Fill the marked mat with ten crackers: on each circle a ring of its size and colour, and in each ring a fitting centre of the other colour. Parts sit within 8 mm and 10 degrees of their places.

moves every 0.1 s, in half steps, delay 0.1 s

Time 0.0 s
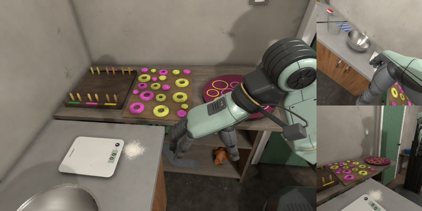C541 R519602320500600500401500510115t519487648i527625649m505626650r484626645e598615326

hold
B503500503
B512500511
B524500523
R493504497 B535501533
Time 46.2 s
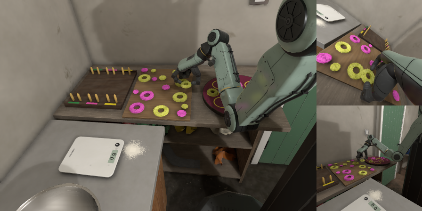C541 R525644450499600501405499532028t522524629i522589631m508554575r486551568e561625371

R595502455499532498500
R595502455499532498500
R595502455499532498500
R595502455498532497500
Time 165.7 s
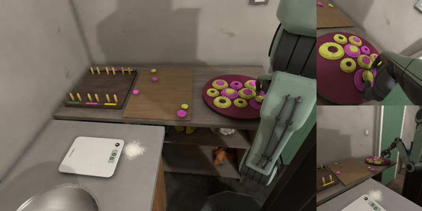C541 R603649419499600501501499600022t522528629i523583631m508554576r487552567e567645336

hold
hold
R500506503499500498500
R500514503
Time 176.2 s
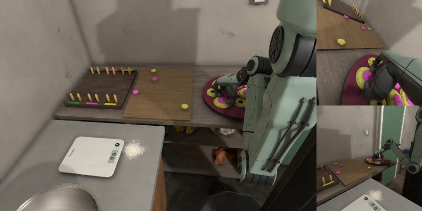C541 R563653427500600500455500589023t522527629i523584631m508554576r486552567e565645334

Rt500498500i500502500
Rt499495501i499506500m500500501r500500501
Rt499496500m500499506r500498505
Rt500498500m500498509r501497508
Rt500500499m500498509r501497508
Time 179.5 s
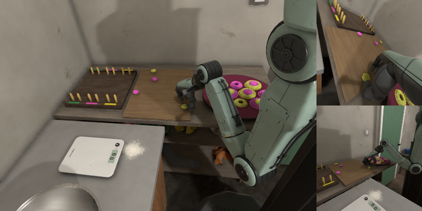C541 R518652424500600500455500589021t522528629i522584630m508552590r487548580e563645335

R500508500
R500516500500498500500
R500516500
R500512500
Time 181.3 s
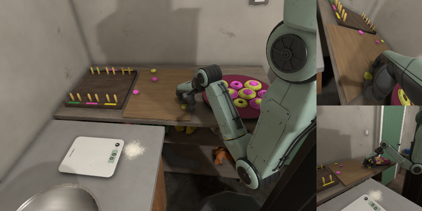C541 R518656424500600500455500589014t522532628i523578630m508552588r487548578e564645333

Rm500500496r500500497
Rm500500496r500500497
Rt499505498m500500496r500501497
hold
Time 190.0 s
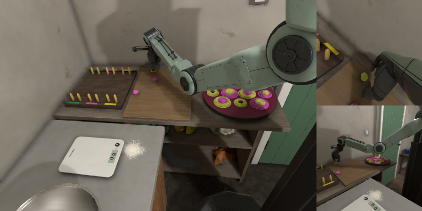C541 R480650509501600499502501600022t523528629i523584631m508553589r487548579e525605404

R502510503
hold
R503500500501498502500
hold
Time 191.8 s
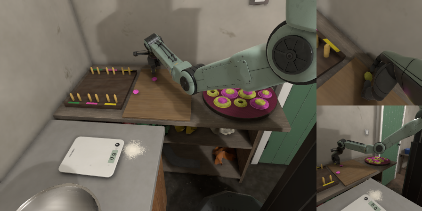C541 R480656510500600500502500600019t523530629i523582631m508553589r487548579e525605404

Rt500506500i500498500
Rt500498498i500498498
Rt501500497i501496497m500500497r500501497
Rt501501497i501494497m500500496r500500496
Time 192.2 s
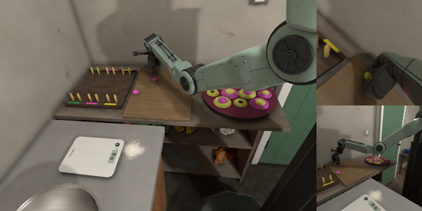C541 R480656510500600500502500600013t522534630i523579631m508553589r487548579e525605404

hold
Rt500506498i501494498m500500496r500500497
Rm500500496r500500497
Ri501493498m500500496r500500497
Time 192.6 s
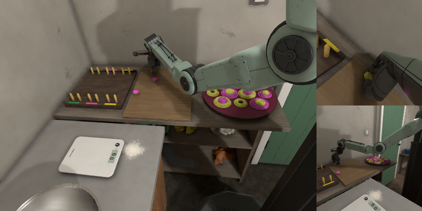C541 R480656510500600500502500600014t523533629i523578630m508553585r487548575e525605404

Rm500500496r500501497
Rm500500496r500501497
R502498499
R502494499m500501497r500501497
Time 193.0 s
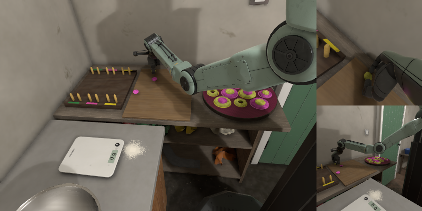C541 R480656510500600500502500600014t522533629i523578631m508553579r487549571e525605404

R500488500
R500480497
R508468490m500500499r500501499
R515458480
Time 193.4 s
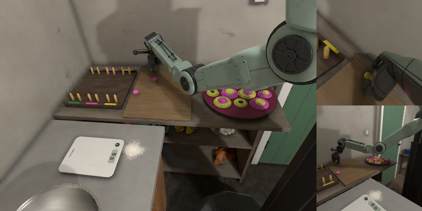C541 R480653509500600500502500600014t522533629i523578631m508554576r486550568e525605404

R530462462
R542472448
R554482438
R563488433499502498500
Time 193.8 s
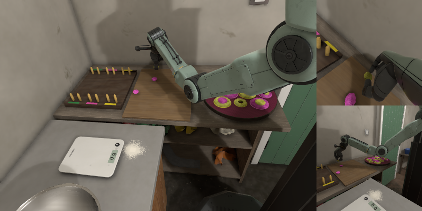C541 R486645502500600501502499600014t522533629i523578631m508554576r486551568e529613398

R572496432
R579500435
R585502437
R589500442
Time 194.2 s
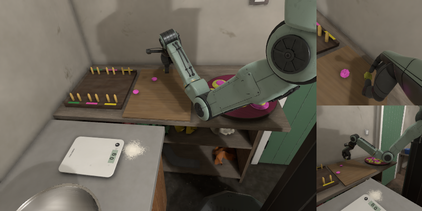C541 R502644487500600501503499600014t522533629i523578631m508554576r486551568e539626387

R591500448
R593502452
R597502456
R597502461
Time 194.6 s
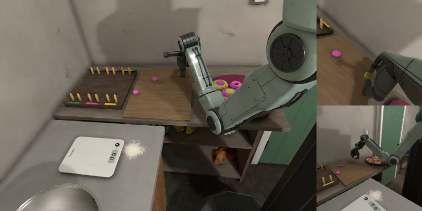C541 R522644475500600501503499600014t522533629i523578631m508554576r486551568e549634377

R600502464
R600500469
R602500472497498500500
R602500475
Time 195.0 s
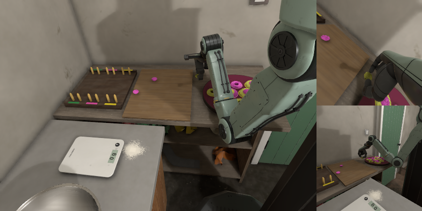C541 R543644467500600501502499600014t522533629i523578631m508554576r486551568e559639369

R603500479
R603502479
R601504480
R599508484
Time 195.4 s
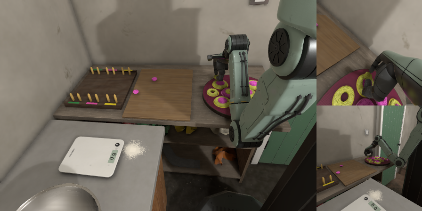C541 R566644462499600500501500600014t522533629i523578631m508554576r486551568e567640365

R588514487
R568520489
R544520493
R522516497
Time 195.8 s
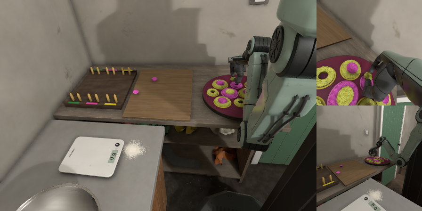C541 R585647458499600500501500600014t522533629i523578631m508554576r486551568e572641362

R509512499
hold
hold
hold
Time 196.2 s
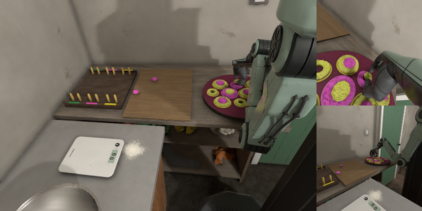C541 R589649458500600500501500600014t522533629i523578631m508554576r486551568e573641361

R499506498502500499500
R497512500
R497514500
R500510500
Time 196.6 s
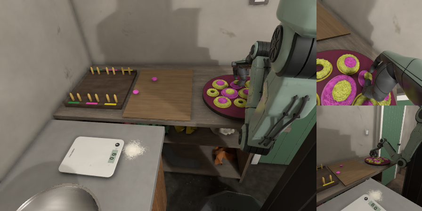C541 R588651458500600500502500600014t522533629i523578631m508554576r486551568e572642359

R500506500
R500504500
hold
hold
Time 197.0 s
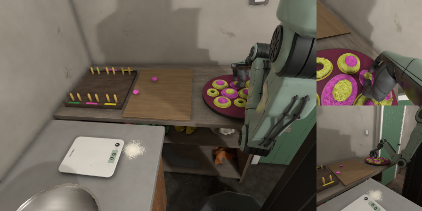C541 R588653458500600500502500600014t522533629i523578631m508554576r486551568e572642358

Rt501504498i501495498
Rt500501499i500498499
Rt500499500i500501500
hold
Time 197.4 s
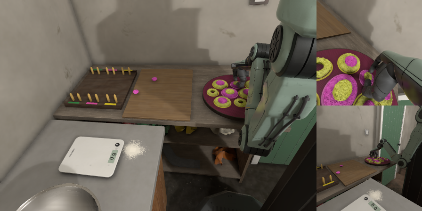C541 R588652458500600500502500600014t523533629i523578631m508554576r486551568e572642358

Rt500498500i500501500
Ri500502500m500500501r500500501
Rt500495500i499506500m500499506r500498505
Rt500497500m500500507r500499506
Rm500500507r500499506
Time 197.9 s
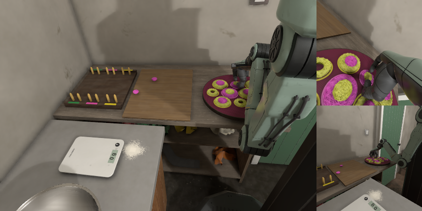C541 R588653458500600500502500600018t523530629i523581631m508553578r487551569e572642358

Rm500500507r500499506
R500498500i500500499m500499506r500499505
R500488500m500499505r500499504
R497476500
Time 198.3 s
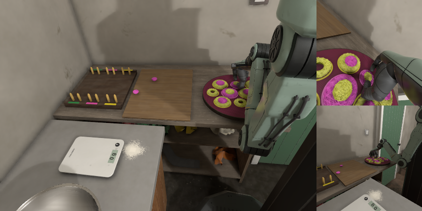C541 R588652458500600500502500600022t522528629i522584631m508553587r487549577e572642358

R481468504m500500501
R460466509
R434474514
R413482519
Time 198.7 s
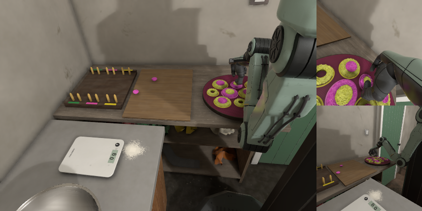C541 R584646459500600500501500600021t522528629i523584630m508552590r487548579e572641362

R403490522
R403498522
R402500520
R402498520
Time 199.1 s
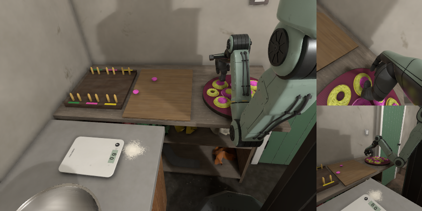C541 R563644463501600500502500600021t522528629i523584630m508552590r487548579e565640366

R403498519
R405500521
R403500522
R403500522
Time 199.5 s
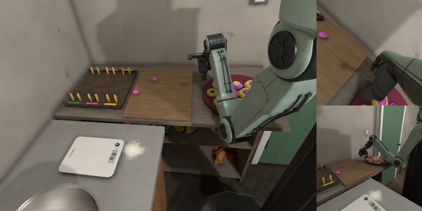C541 R542644468501600500502500600021t522528629i523584630m508552590r487548579e558638370

R401500523
R404500524
R405498525
R405498528
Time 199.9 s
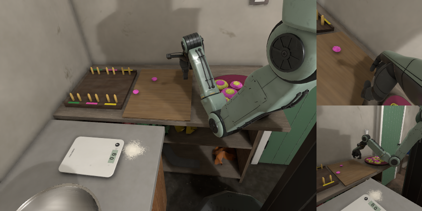C541 R520644473501600500502500600021t522528629i523584630m508552590r487548579e548634376

R405500528
R406502530
R407508531
R413516532
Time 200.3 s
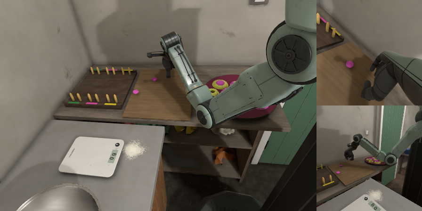C541 R498644480501600500502500600021t522528629i523584630m508552590r487548579e537628383

R432526528
R455532519
R477528509
R492520503
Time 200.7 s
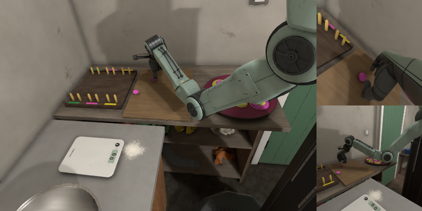C541 R483649486501600500502500600021t522528629i523584630m508552590r487548579e530622388

hold
R503504500
hold
hold
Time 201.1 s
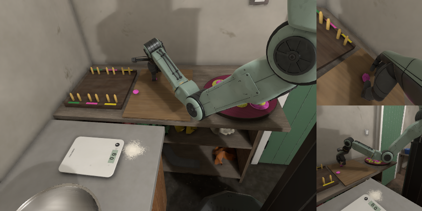C541 R482652486501600500501500600021t522528629i523584630m508552590r487548579e529622387

R502508499
R502516499500498503500
R500516500
R500510500500500500500
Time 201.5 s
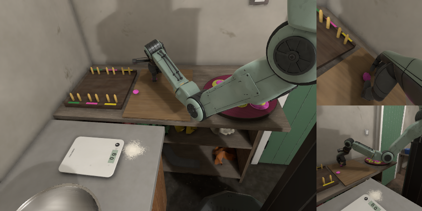C541 R482654486500600500501500600021t522528629i523584630m508552590r487548579e530623387

R499508498
hold
R500502500
hold
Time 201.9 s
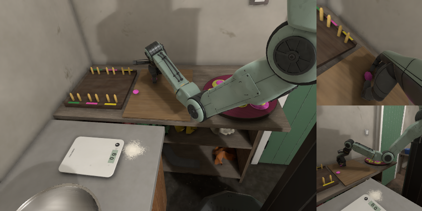C541 R482656486500600500501500600021t522528629i523584630m508552590r487548579e530623386

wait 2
Rt500504499i501497500
Rt500507499i501493500
Rt500510500i501491501
Rt500509500i501490500
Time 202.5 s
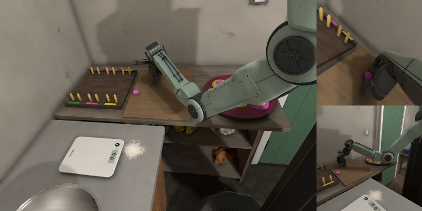C541 R482656486500600500501500600017t523531628i523581630m508552590r487548579e530623386

Rt500499500i500500499
Rt500499498i500498498m500500499r500500499
Rt501501497i501496497m500499496r500500496
Rt501503498i501495498
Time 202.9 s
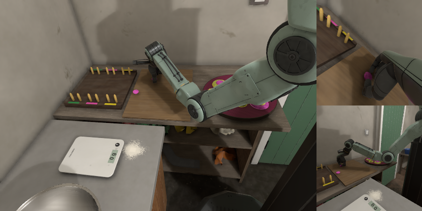C541 R482656486500600500501500600014t522533629i523578630m508552589r487548579e530623386

Rt501505498i501494498m500500496r500500496
Rt500506498m500500496r500500497
Rm500500496r500500497
Rm500500496r500501497
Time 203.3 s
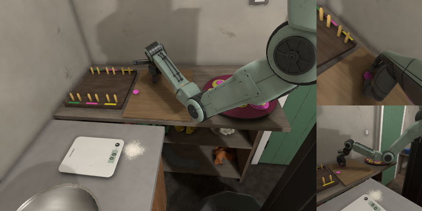C541 R482656486500600500501500600013t523533629i523578630m508552584r487549574e530623386

hold
R500498500m500500496r500501497
R500496500
R500490500m500501497r500501497
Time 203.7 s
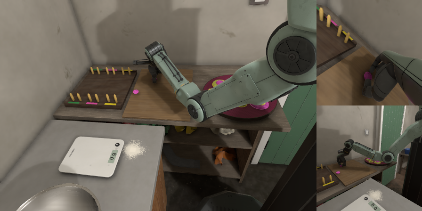C541 R482656486500600500501500600013t523533629i523578630m508552580r487550571e530623386

R500484500
R505474497
R514462492m500502499r500501499
R533458481
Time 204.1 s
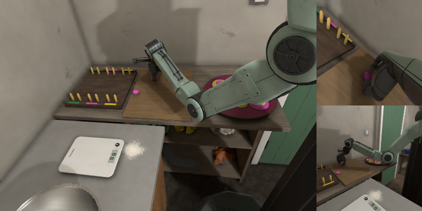C541 R482652486500600500501500600014t523533629i523578630m508553577r487551568e530623387

R559462469
R576474459
R584486453
R586496452
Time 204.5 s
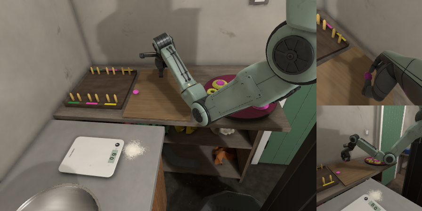C541 R494644480499600501501499600015t523533629i523578630m508554576r486551567e536628383

R587500453
R589502452
R589502452
R588502451
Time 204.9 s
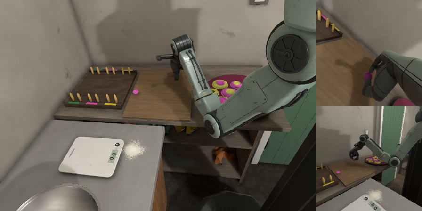C541 R513643469499600501501499600015t523533629i523578630m508555576r487551567e547635374

R588502451
R587502453
R587502453
R587506453
